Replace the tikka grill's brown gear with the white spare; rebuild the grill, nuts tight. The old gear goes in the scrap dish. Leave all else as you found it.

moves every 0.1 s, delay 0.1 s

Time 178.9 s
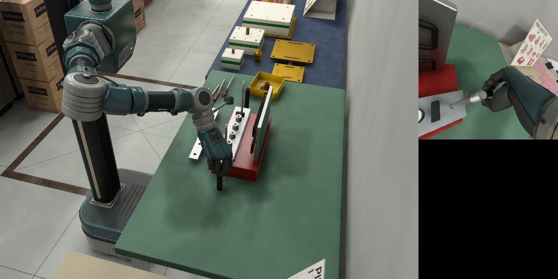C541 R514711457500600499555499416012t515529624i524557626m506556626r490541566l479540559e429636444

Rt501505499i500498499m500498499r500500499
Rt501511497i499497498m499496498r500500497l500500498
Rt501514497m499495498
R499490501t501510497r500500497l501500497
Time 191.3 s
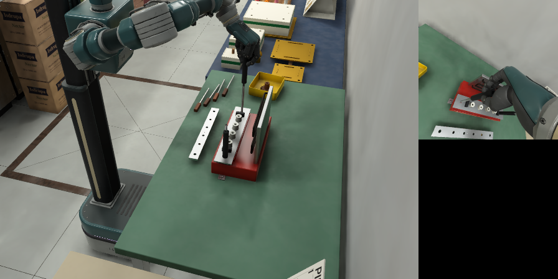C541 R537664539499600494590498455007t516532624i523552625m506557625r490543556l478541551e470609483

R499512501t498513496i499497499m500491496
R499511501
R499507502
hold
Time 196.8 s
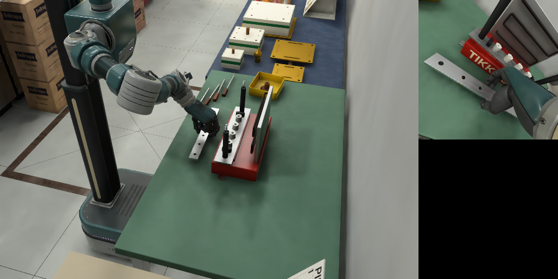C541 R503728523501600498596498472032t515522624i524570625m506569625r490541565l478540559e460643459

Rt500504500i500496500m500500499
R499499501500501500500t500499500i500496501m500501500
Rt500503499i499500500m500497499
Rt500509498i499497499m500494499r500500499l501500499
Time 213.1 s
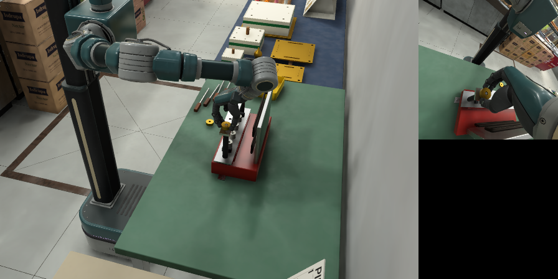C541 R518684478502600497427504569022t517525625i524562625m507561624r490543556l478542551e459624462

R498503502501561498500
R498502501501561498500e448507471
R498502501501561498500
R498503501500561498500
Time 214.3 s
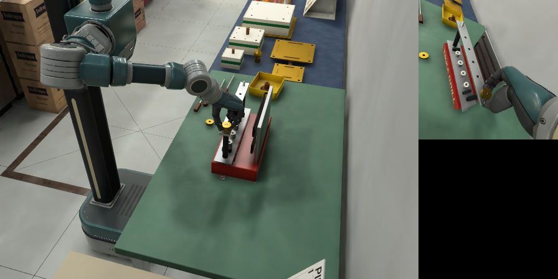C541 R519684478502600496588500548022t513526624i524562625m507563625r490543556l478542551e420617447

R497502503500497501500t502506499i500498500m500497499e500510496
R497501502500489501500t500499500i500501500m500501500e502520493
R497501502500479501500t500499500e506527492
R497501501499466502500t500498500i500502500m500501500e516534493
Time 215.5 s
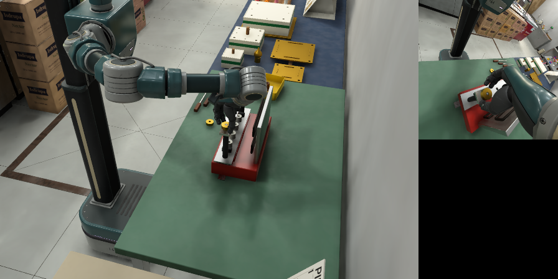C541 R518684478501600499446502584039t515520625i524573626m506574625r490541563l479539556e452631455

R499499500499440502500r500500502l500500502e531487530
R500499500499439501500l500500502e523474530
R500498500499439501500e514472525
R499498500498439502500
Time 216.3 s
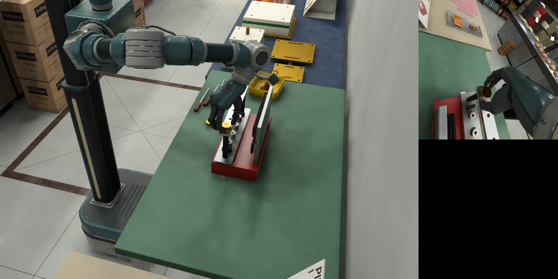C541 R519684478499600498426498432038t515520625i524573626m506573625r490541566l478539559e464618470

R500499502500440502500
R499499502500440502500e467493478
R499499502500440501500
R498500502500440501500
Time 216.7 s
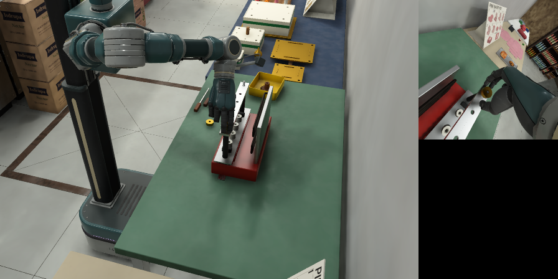C541 R519684478499600497505497400038t515520625i524573626m506573625r490541566l478539559e453614463

R498500502500440502500e451521465
R499499501500441502500
R499499500501442502500
R499499501501446501500
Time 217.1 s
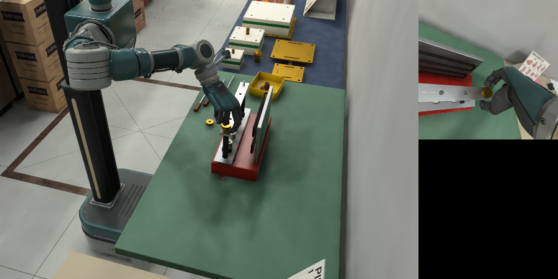C541 R518684478499600496585499447038t515520625i524573626m506573625r490541566l478539559e429622447

R498499501501451501500
R499499500501457500500
R500499499501472500500e486508496
hold
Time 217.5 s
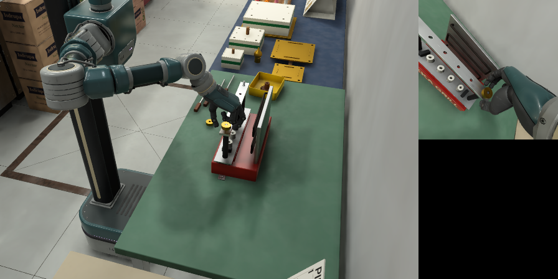C541 R518684478500600496600500504038t515520625i524573626m506573625r490540566l478539559e419629444

R500499501500498500500
hold
hold
hold
hold
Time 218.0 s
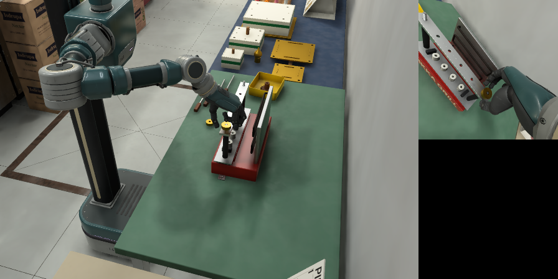C541 R518684478501600496600500506038t515520625i524573626m506573625r490540566l478539559e419628444

R499499501500501500500t500506500i500494500m500495500
R499499500
R499499500500502500500t500505500i500494500m500495500
R500500501500504500500t500505500i500494500m500495500
R500500502500509500500t500505500i500499500m500495500
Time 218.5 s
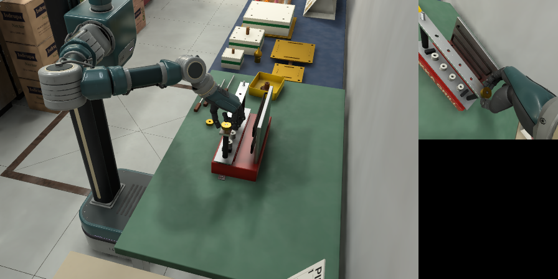C541 R518683477500600496600500504028t515525625i524567626m506569625r490540566l478539559e419628444

R499500502500517499500t500502500m500495500
R499500502499528499500t501507498i499495499m500497499r500500499
R499501503499538499500t502514496i498490498m500494497r500500497l501500498
R500501503499548499500t503520493i498487496m499490495e535480514
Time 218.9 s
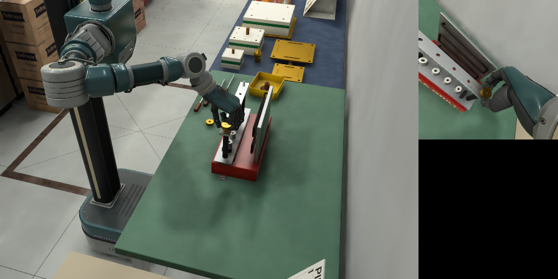C541 R518684478500600496598499480024t514527625i524566626m506567626r490541566l478539559e421627444

R500500503499554498500r500500497l501500497
R500500502499557498500t504518494r500500497
R500500502500558498500r500500497l500500498e549486527
R500500501500558499500r500500497l500500498
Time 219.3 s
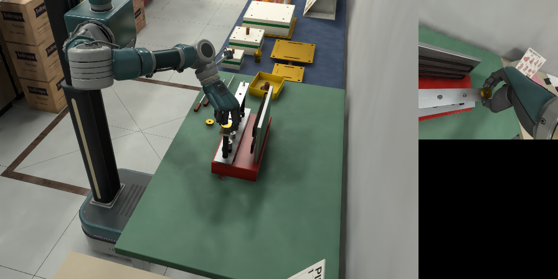C541 R519684478500600496559497419021t514529624i524565625m505566625r490540562l479539556e438619452

R499500501499558499500
R499500501499557499500r500500497l500501498
R499500502500557499500e533500526
R499500502500557498500e527497525
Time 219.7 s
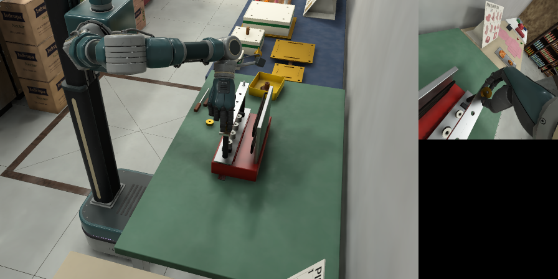C541 R519684478499600496481496402021t515529624i524565625m505566625r491540559l479540554e456618463

R498500502499557498500r499501498l500501498
R498500501500557498500
R498500501500557498500
R498500501500557498500t500518495m500493498r500502499l500501499e507513501
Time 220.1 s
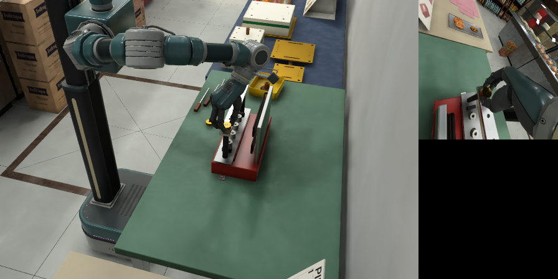C541 R519684478500600497415498448021t516529624i524565626m505565624r490541557l478541552e465619470

R498500502500557498500
R498500502500557498500
R498500503500557498500
R498500503500557498500t501520494i498490497
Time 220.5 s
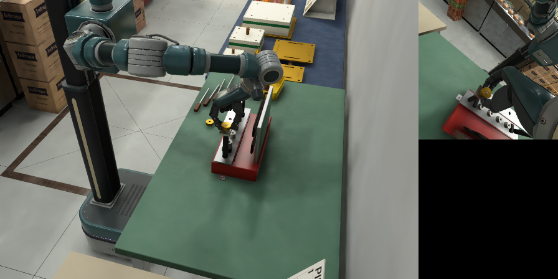C541 R519684477500600498404501527022t515527624i524564625m505564625r490543556l478542551e465624468

R498500503500557497500
R498500503500557497500
R498500503500557497500
R498500503500557498500
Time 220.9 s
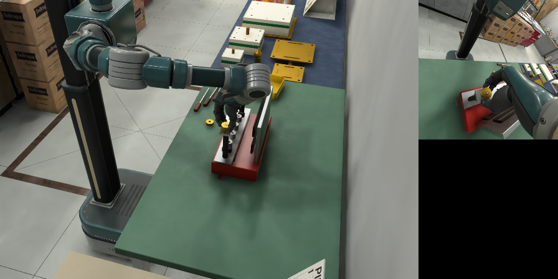C541 R518684478501600497464503593022t514527624i524563625m505564625r490543556l478542551e448625455

R498500502499557498500e449504475
R498500502499557497500
R499500503499556496500
R499500503500551496500t505521494
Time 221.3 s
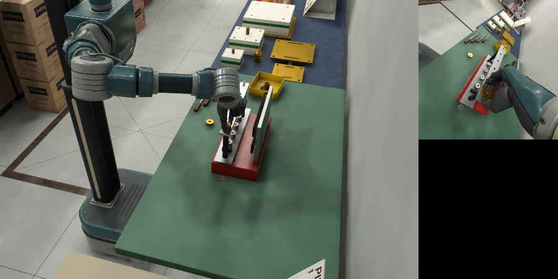C541 R518684478500600496535504594022t512527624i524563625m505565625r490543556l478542551e433625448

R499500503500546497500
R499500503500537497500
R499499503499520498500
hold
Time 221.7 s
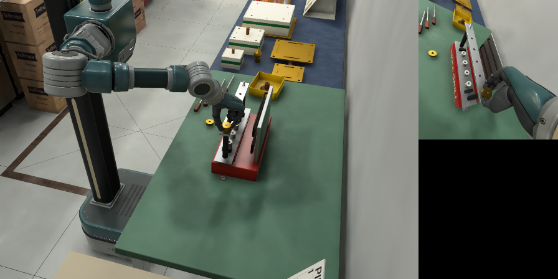C541 R518684478501600497585501552021t513528624i524564625m505565625r490543556l478542551e421621446

hold
R499500503t505517495i499492498e499506498
R499500503499497500500t502507498i499497499m500497499e499511496
R499500502500489500500t500499500i500501500m500501500e502516495
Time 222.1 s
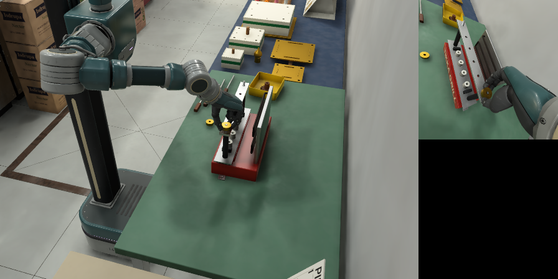C541 R518684478501600496588501547022t513528624i524564625m505565625r490543556l478542551e420620446

R499500502500479501500i500501500e507523494
R499500501499465501500t500499500i500502500m500502500e516531495
R499500500499454501500t500499500i500502500m500502500
R499500500500446502500t500496500i500505500m500504500
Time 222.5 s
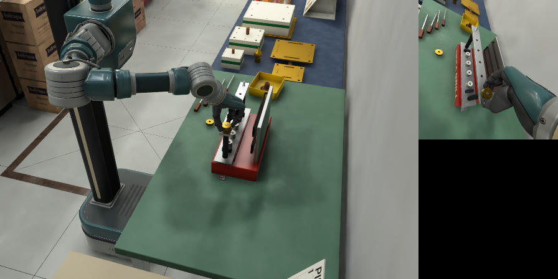C541 R518684478501600496564502576026t513525624i524566625m505567625r490543556l478542551e426631444

R499499502500442502500t501494500i500507500m500506500r500497503l500499501
R500499503500440502500t501496500m501504500r500498506l501498505
R500499502500439502500t501498500r500499505l500498504
R499499502500439502500r500500503l501498506e553498529
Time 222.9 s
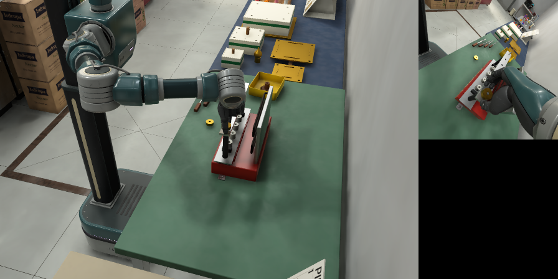C541 R518684478502600497498503600037t514521624i524572625m505573625r490540559l478541552e441633449

R499500501499439502500t501500500r500500502
R499499500499439502500r500500502l501500504e540492531
R500499500498440502500r500500502l500500502e532483531
R500498500498440502500r500500502e524472531
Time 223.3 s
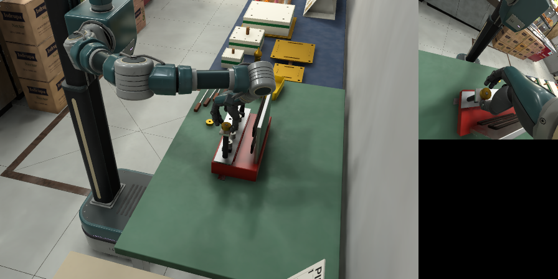C541 R518685478502600499422502562038t515520624i524573625m506573625r490541563l479539558e460632460

R500498500498439502500r500500502e516474525
R500498500498439502500r500500502
R500499500498440502500e499485506
R500499500499440502500
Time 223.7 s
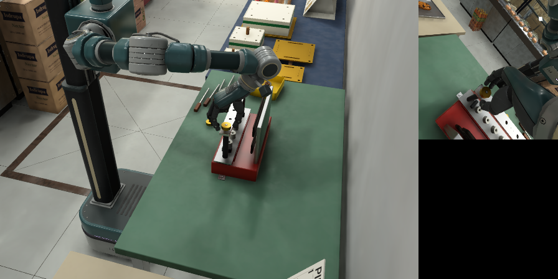C541 R519684478501600499402500480038t515520624i524573625m506573625r490540565l478539559e466622470

R500498501500440502500
R499498502500440502500e479487488
R499499502500440502500
R499499502500440502500
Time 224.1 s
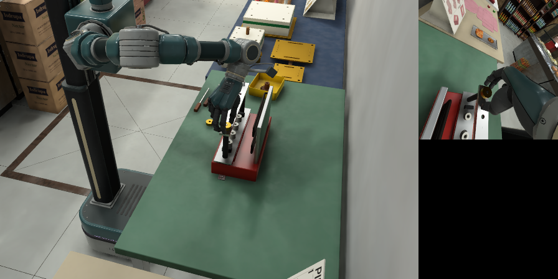C541 R519684478500600498452498412038t515520624i524573625m506573625r490540566l478539559e460616467

R499499502500440502500e462497474
R499500502500440501500
R499500502500440501500e451519466
R499500501500441502500
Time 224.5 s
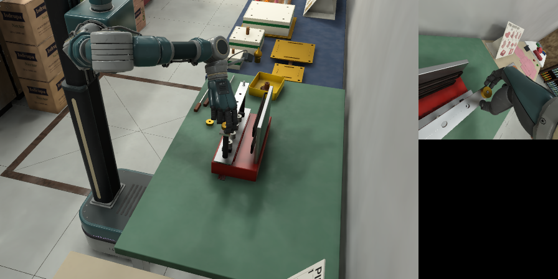C541 R519684478499600497536497407038t515520624i524573625m506573625r490540566l478539559e444614457

R498499500500442502500
R499498501500446501500
R499499500501452501500
R500499499501457501500
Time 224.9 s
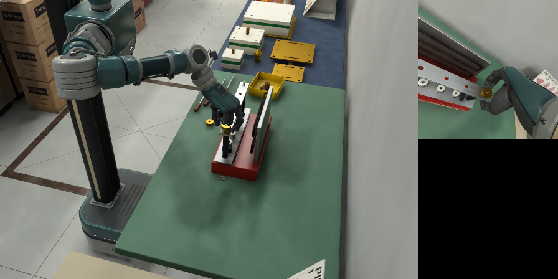C541 R518684478500600495593499464038t515520624i524573625m506573625r490540566l478539559e425624446

R500499499501471500500
hold
hold
hold
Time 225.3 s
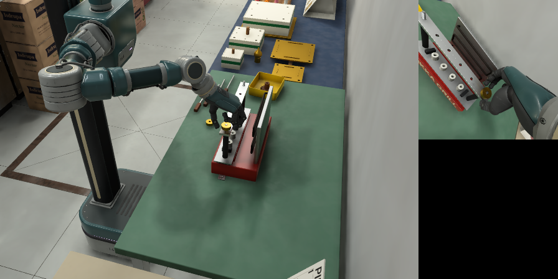C541 R518684478501600496600499506038t515520624i524573625m506573625r490540566l478539559e419629443

Rt500504500i500496500m500495500
R499500501500501500500t500505500i500495500
R499500501500502500500i500495500m500495500
R499500501500504500500t500504500i500495500m500495500
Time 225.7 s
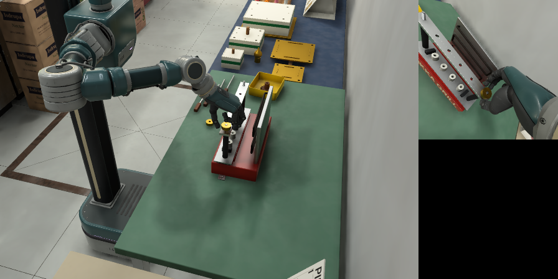C541 R518684478501600496600499505031t515523624i524570625m506569625r490540566l478539559e419629443

R500499502500509500500t500504500i500495500m500495500
R500499502500517500500t500504500i500495500m500500499
R499500502499528499500i500499500m500498499e512489505
R499500502499539499500t502510497i499496498m500494497r500500498l501501498
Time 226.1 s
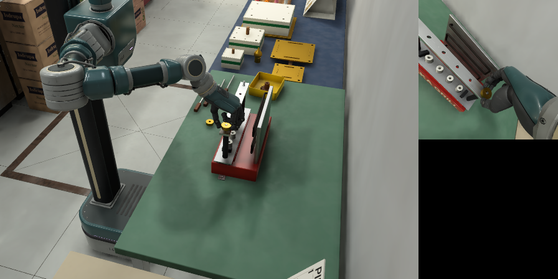C541 R519684478501600496600499492025t514526625i524565626m506567626r490540566l478539559e420628444

R500500503499548498500t503516495i498493497m500490497r500500497
R500500502500554498500t502514496l501500497e543480519
R500500502500557498500t502515496i499492498m499489497r500500497l501500498
R499500501499558498500t502517495i499491498m499489496r500500497l500500498
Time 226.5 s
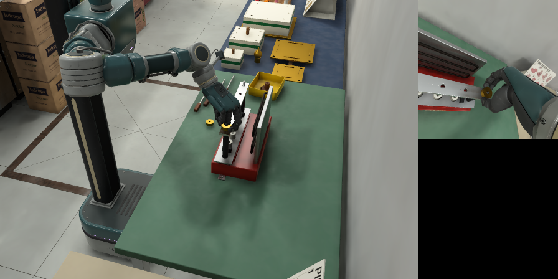C541 R519684478500600496567497426023t515528624i524565625m507567625r490540563l479539557e438619452

R499500501499558498500r500500497l500500498
R499500501500557498500r500500497l500500498e543498527
R499500501500557498500t502514496i498493498m500491497l500501498
R499500501500557498500t502516495i498492497m500490496r500501497l500501498e533500526
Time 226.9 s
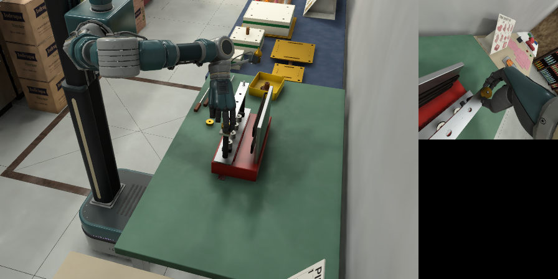C541 R519684478500600496501496400022t515529624i524565625m506566625r490540560l479539554e452617460

R499500501500557498500t501511497i498494498m500493497l500501498e527499524
R498500502500557498500t500512496i499493498m500492497l500501498
R498500502500557498500t500515496i499492498r499501499
R498500502500557498500t500517495i499491498m500491497l500501499
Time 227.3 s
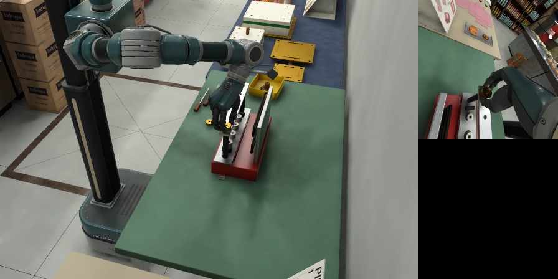C541 R519684478500600497427498432023t516528624i524565625m506565625r490541557l478541552e463618469

R498500502500557497500t500518495r500501499e506513500
R498500502500557497500r500501499
R498500502501557497500
R498500503501557497500
